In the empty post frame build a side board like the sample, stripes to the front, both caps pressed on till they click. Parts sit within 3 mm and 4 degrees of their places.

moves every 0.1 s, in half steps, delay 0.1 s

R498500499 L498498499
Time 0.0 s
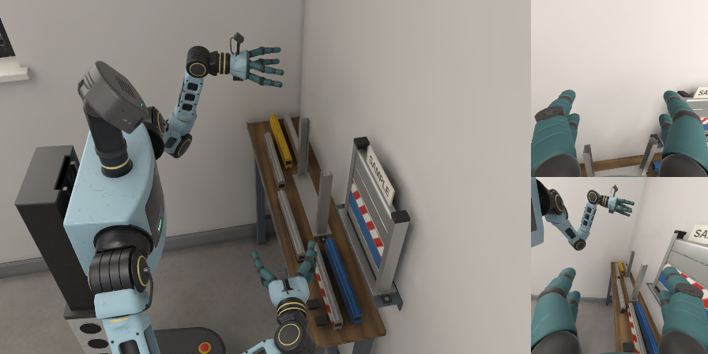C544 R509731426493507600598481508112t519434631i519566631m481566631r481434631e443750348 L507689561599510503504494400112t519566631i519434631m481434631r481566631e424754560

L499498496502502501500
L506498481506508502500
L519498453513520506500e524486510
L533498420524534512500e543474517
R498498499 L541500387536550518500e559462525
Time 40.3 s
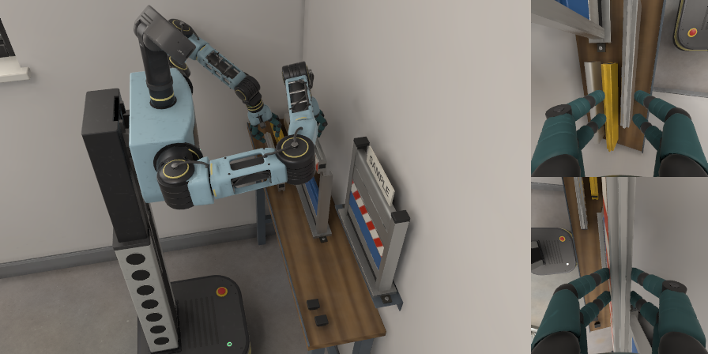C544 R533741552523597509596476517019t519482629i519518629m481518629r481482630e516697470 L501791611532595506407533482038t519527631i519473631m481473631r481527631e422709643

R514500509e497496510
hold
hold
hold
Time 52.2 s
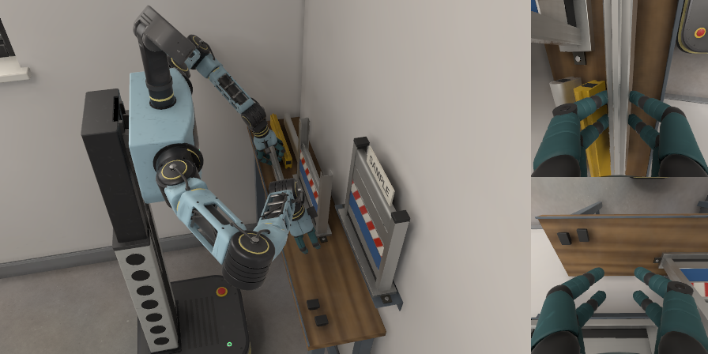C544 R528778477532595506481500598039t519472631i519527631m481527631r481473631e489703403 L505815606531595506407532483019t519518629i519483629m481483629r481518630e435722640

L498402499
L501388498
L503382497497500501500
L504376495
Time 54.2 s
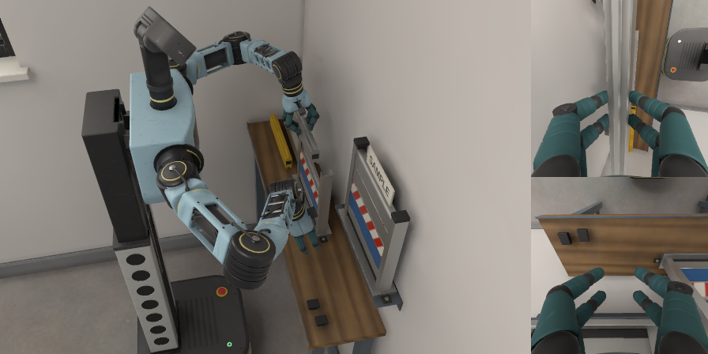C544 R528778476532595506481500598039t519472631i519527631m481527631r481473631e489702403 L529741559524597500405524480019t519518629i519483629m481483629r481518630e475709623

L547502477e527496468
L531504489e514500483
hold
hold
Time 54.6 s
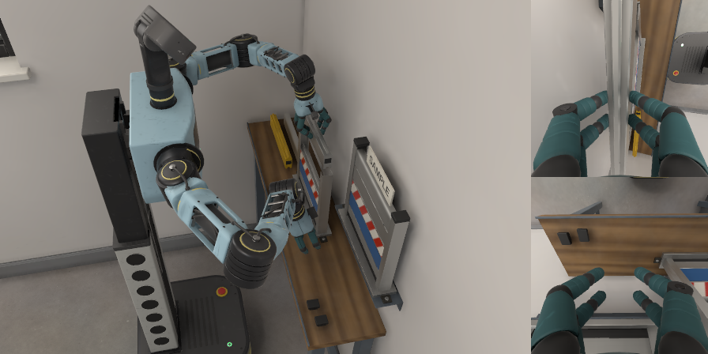C544 R528778476532595507481500598039t519472631i519527631m481527631r481473631e489701403 L536742555524597500405524480019t519518629i519483629m481483629r481518630e481708616

hold
hold
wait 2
L497498503
hold
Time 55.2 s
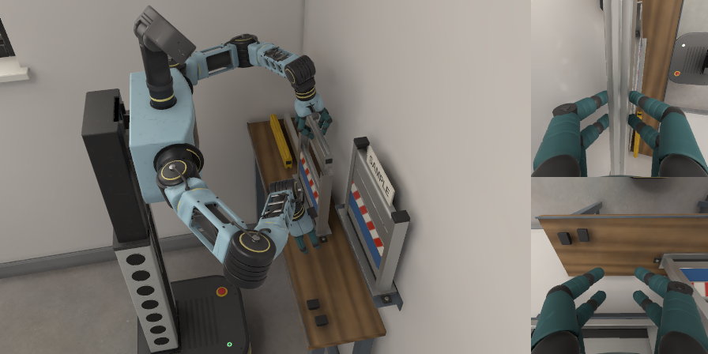C544 R528778476532595507481500598039t519472631i519527631m481527631r481473631e489702403 L537742555525597500405524480019t519518629i519483629m481483629r481518630e481708616

hold
hold
hold
L499504502499502504500
L499512502498502506500
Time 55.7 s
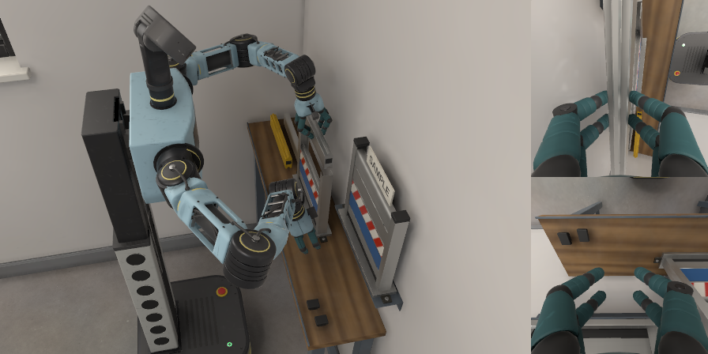C544 R528778476532595507481500598039t519472631i519527631m481527631r481473631e489702403 L537742555525597500405524480019t519518629i519483629m481483629r481518630e481708616

L499518502
L497518501
L497516503
L497514503
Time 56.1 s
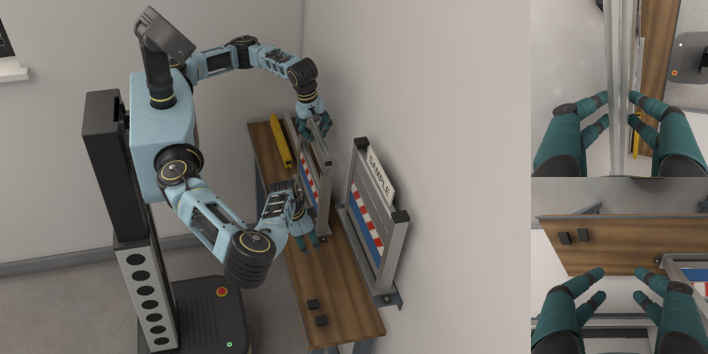C544 R528778476532595507481500598039t519472631i519527631m481527631r481473631e489702403 L537745555522597499404522481019t519518629i519483629m481483629r481518630e481710616

L496514505
L496514505
L496514505i500536476r500463477
L497516503
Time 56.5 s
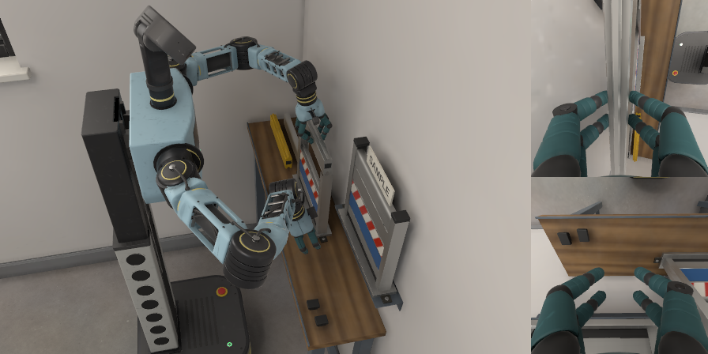C544 R528778476532595507481500598039t519472631i519527631m481527631r481473631e489702403 L537748556522597499404522481019t519518629i519483629m481483629r481518630e480711617

L497522501504500501500
L496530499506500502500
L497536497508500502500
L497542497506500500500
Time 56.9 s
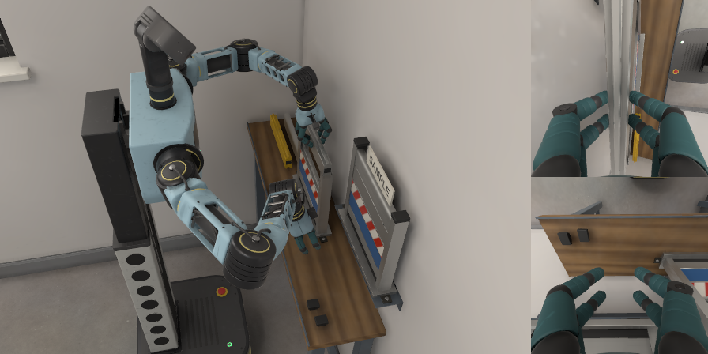C544 R528778476532595507481500598039t519472631i519527631m481527631r481473631e489702403 L537753555521598502404521481019t519518629i519483629m481483629r481518630e481712616

L498548499504500499500
L496552499
L496560499
L496568499e493524502
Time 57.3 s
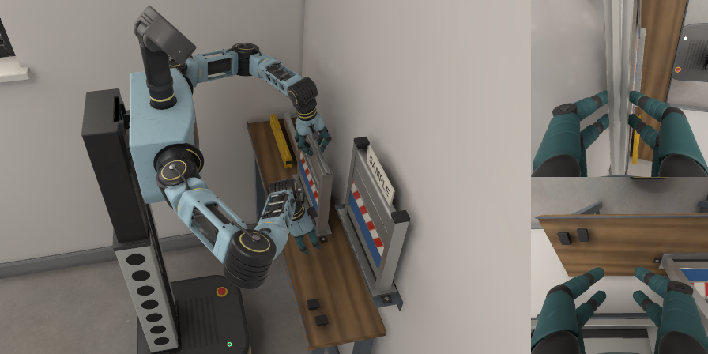C544 R528778476532595507481500598039t519472631i519527631m481527631r481473631e489702403 L537760555521598504404522482019t519518629i519483629m481483629r481518630e481715615

L497566501
L497560501
L497550501
L496542501t500482492i500528485m500529485r500470485
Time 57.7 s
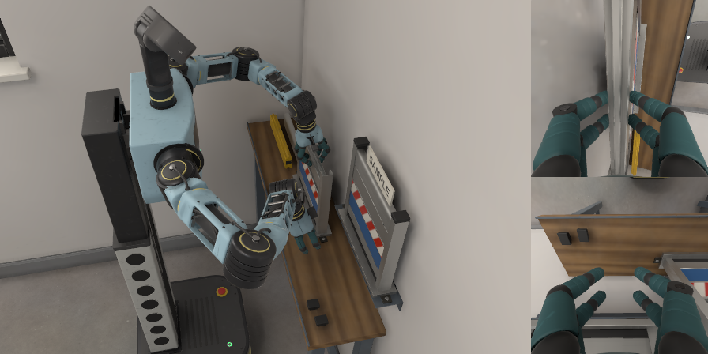C544 R528778476532595507481500598039t519472631i519527631m481527631r481473631e489702403 L537772555521598504404522482019t519518629i519483629m481483629r481518630e480719615

L496526501t500494498i500510496m500510496r500489496
Lt500501500i500499500m500499500r500501500
Lt500503500i500497500m500497500r500503500
Lt500503500i500497500m500497500r500503500
